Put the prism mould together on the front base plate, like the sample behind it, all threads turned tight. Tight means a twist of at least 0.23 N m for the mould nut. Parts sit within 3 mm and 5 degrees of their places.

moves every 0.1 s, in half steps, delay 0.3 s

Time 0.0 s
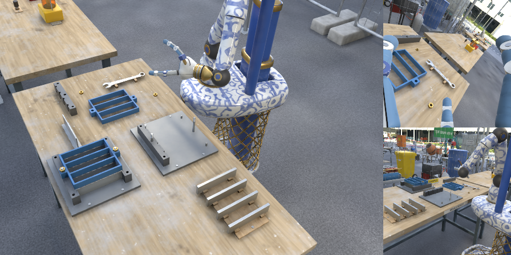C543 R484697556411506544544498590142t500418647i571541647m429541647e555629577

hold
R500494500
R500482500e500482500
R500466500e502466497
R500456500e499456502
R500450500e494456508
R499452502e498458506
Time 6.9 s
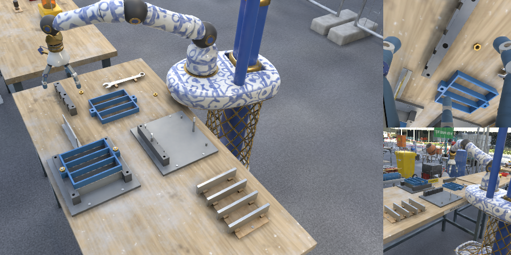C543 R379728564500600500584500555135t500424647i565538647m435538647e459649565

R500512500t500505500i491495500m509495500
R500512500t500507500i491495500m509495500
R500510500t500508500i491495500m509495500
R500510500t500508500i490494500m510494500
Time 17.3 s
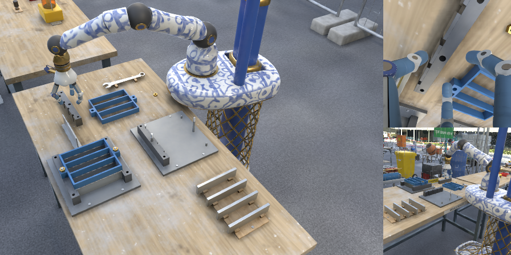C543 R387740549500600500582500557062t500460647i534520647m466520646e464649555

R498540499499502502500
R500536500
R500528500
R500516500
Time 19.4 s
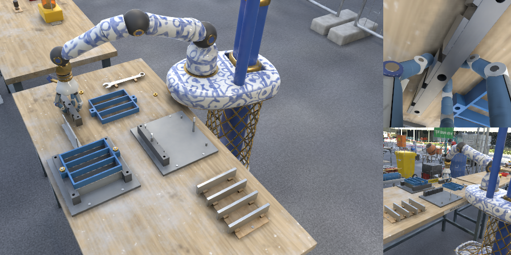C543 R387752549500600500583500556036t500469647i520512647m479512646e461655555

Ri498499500m504498500
Ri500500499m504497500
Rm504497500
Rm504497500
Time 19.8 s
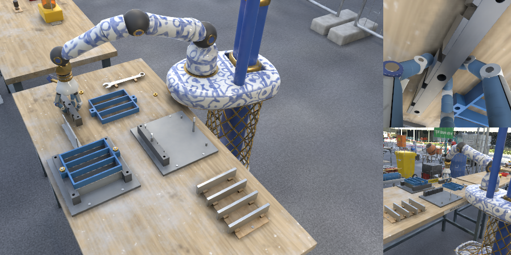C543 R387752549500600500583500556030t500469647i516510647m483510647e461655555

Rm505497500
Rm505496499
Rm506495499
Rm506495499
Rm506495499
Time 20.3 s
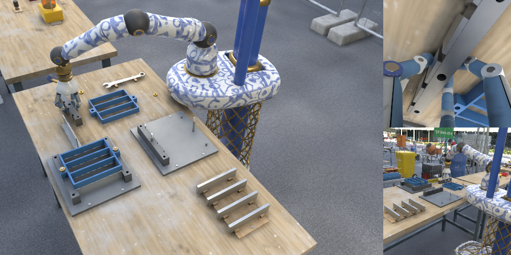C543 R387752549500600500583500556028t500469647i517510646m487509648e461655555

Ri501500500m507494498
Rt500506498i495497498m509493495
Rt500518493i481489489m522485483
Rt500528487i470483478m531479470
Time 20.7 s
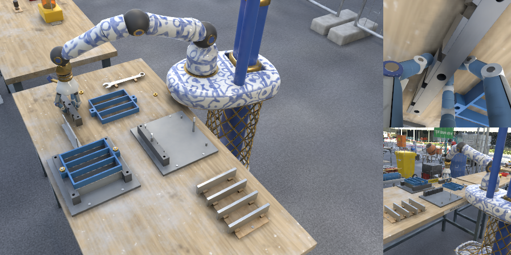C543 R387752549500600500583500557026t500469647i517510646m490508649e461655555

Rt500531484i472482477m530477469
Ri477483481m526477473
Ri475483479
hold
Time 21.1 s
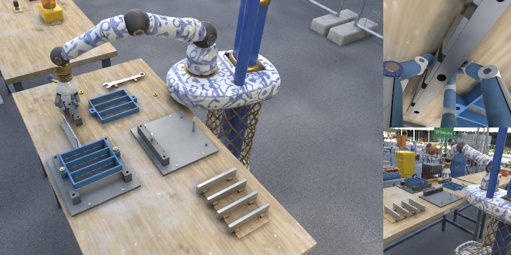C543 R387752549500600500583501556016t500471646i508508643m498507645e461655555

hold
R503496502491500513500
R507496505482500526500t500530485i476483479m525476473
R510496507478500531500
R510496507477500533500
R511494505477500533500
R511492505480500532500m524476474
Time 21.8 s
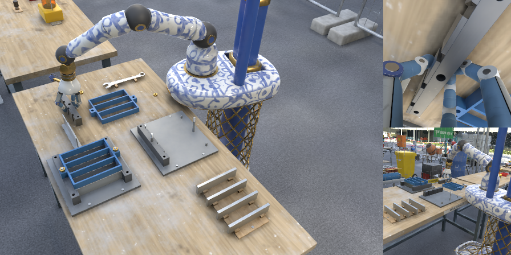C543 R387752549490599493582512556015t500471646i508508642m498507645e464649556

R510492507485500524500
R507490505488498516500
R504488501490498515500
R508496503492500511500m524474474
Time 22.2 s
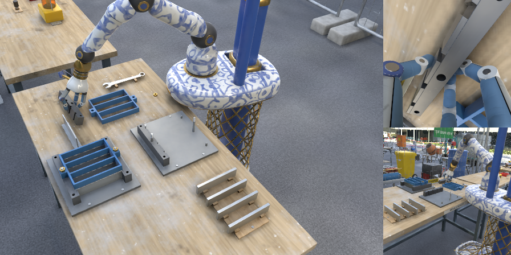C543 R388753549467591477575541552015t500471646i508508642m498507645e465636569

R508492503492500511500
R503478502493500510500e487518623
R496470502494500505500
R501470498496498502500m524472473
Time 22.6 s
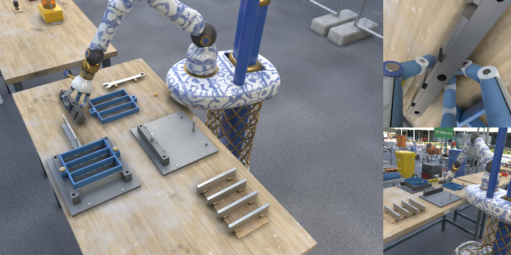C543 R389753550458586471570551549015t500472646i507508643m497508645e461635588

R504472498
R503470502
hold
Rm523472473
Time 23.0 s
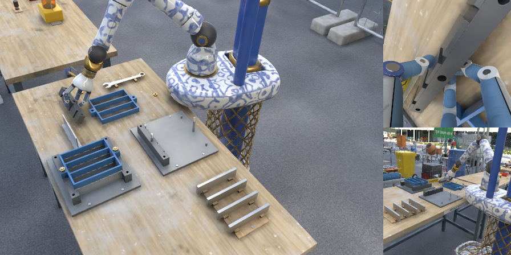C543 R389750550454583468568556547016t500472646i507509643m497508646e460636602

hold
R503490502
R504480501t501530484i476482478m522471474
R503464502
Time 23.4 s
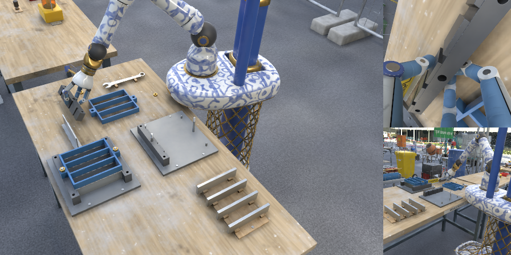C543 R389748550454583468568556547016t500472646i507509643m497508646e462633598

R503448502
R503434502
R503426502
R503422502
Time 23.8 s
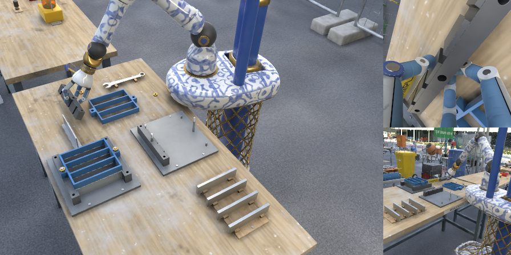C543 R389745550454583468568556547015t500472646i507509643m497508646e465630593

R503428502m521470475
R502436504
R502450504
R502462504
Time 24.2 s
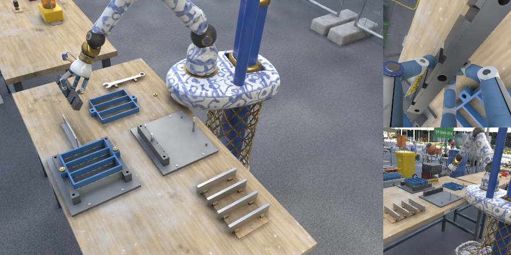C543 R389731550454583467568556547015t500472646i507509643m497508646e475622582

R502476501
R502486501t501531483
R503490502
hold
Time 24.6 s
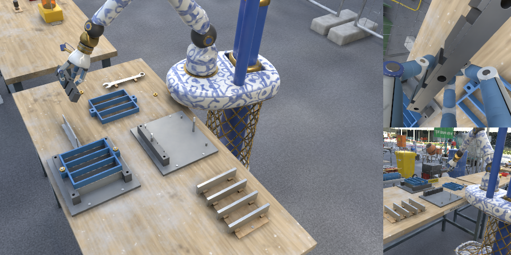C543 R389721550454583468568556547015t500472646i506509642m496508646e481618579

Ri477482478m521469474
B499501500
B498504500
Rt501530484 B495507500
B493510500
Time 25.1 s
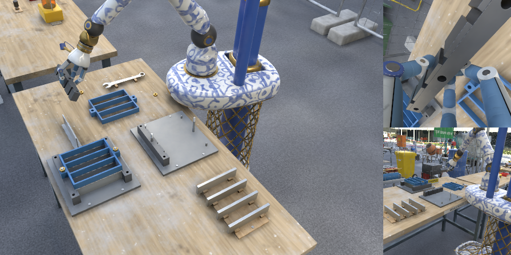C543 R389721550454583468568556547015t500472646i506509642m496508646e482618579

B490514500
B488517500
R504492501i478483479m520469475 B486520501
B485522501
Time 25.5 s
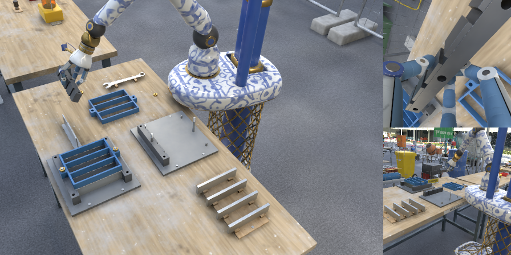C543 R392721548454583468568556547015t500472646i505509642m496508646e484618577

B483526500
B481528500
B479530501
B477532501
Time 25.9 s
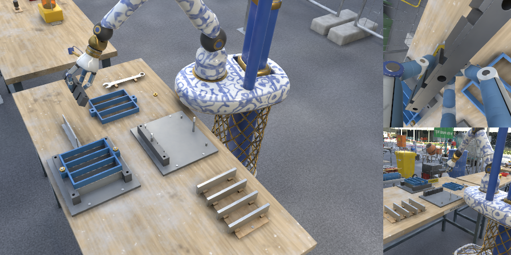C543 R400721542454583468568556547015t500472646i505509642m495508647e493618571

B476534500
B476536500
B475537501
Ri480482480m520468475 B474538501
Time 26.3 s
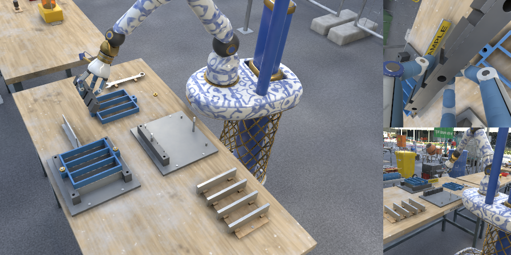C543 R414721532454583468568556548015t500472646i504509642m495508647e506618562

B472539501
B472540500
B473539500
B473539501
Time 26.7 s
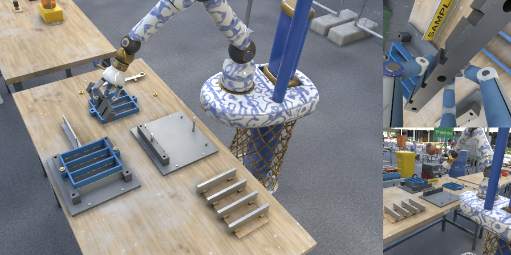C543 R430721521454583468568556548015t500472646i504509642m495508647e522618550

B473540501
B474538501
B474538500
B474537500
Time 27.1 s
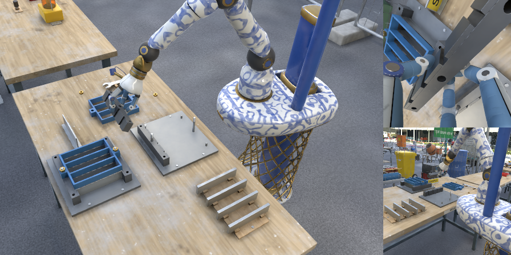C543 R448721508455583468568556548015t500472646i504509642m495507647e540618538

B475535500
Ri481481480m521468474 B477533501
B479531501
B480529501
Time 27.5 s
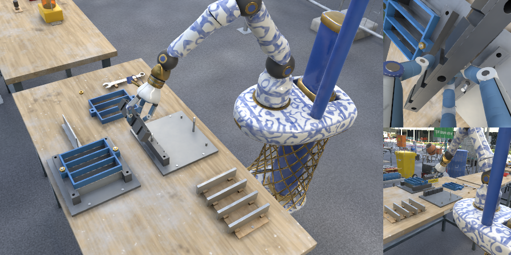C543 R465721496454583468568556548015t500472646i504509642m495507647e556618526

B481527500
B483524500
B485521500
B487519500
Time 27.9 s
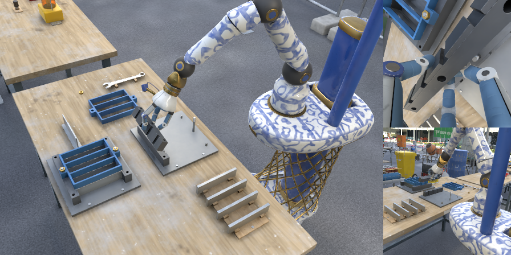C543 R479721486455583467568556548015t500472646i504509642m495507647e571618516

B490515501
Rt500530485i482481481m521469474 B492512501
B494509500
B496506500
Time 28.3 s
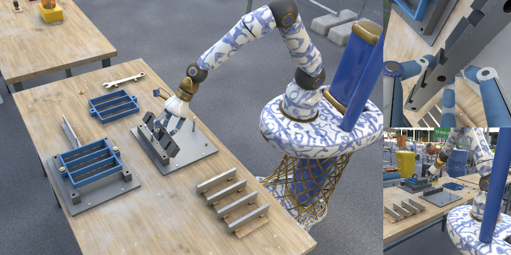C543 R489721479454583467568556548015t500472646i504509642m495507647e580618509

hold
hold
Rt500531484i483481481
hold
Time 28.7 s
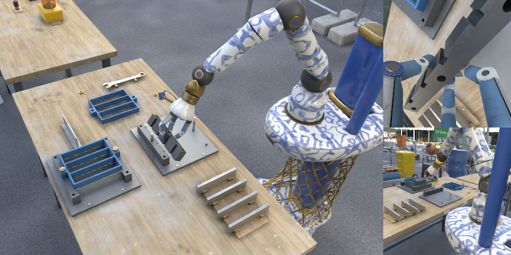C543 R493721476455583467567556548015t500472646i504509642m495507647e585618506

hold
R513490516
R521490532
R528488544
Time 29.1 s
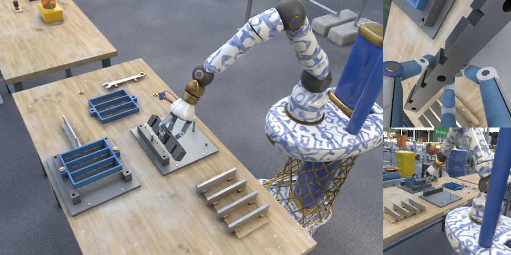C543 R493721476455583467567556548015t500472646i504509642m495507647e585618506

R533488550498502499500t500530484i483480481
R540490561
R545492568
R547496575497502500500
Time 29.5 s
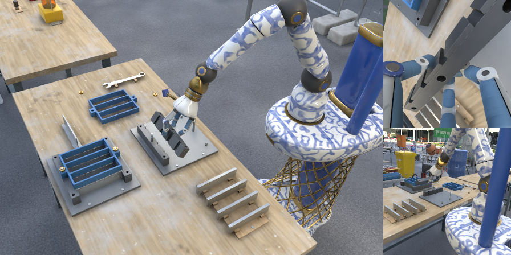C543 R496721482455583467567556548015t500472646i504509642m495507647e587616510

R549498576
R547502575498502499500
R547504572
R543506567498502499500
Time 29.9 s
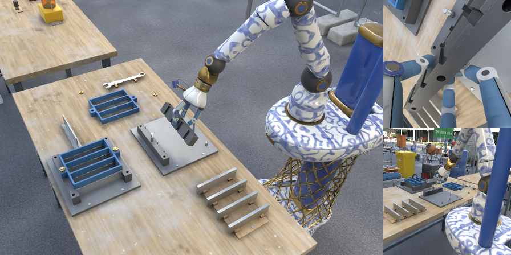C543 R505721496455583467569556546015t500472646i504508642m495507647e592612519

R539506559
R531504549
R527502538i484480481
R521500529500502500500
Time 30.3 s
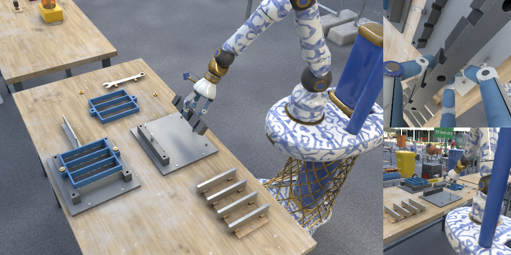C543 R515724512455583467570556545015t500472646i504508642m495507647e596610525

R515496520
R509494511
hold
R503492502
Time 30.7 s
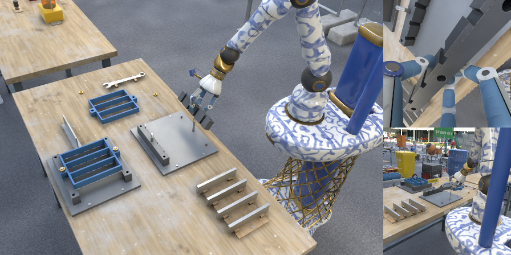C543 R520726521455583467570556544015t500472646i505508642m495507647e597609528

Ri485479482m521470474
hold
hold
R504496501501496498500
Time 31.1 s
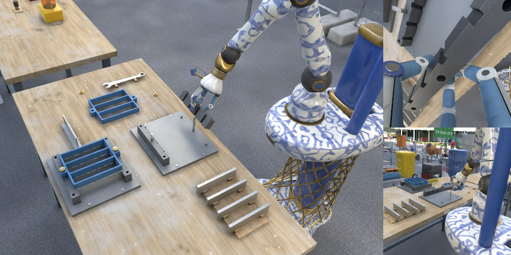C543 R521726522455583468571555544015t500472646i504508642m495507647e597609529

R506500502504492498500
R506502502504490501500
R506500502506490499500
R504500501509494491500
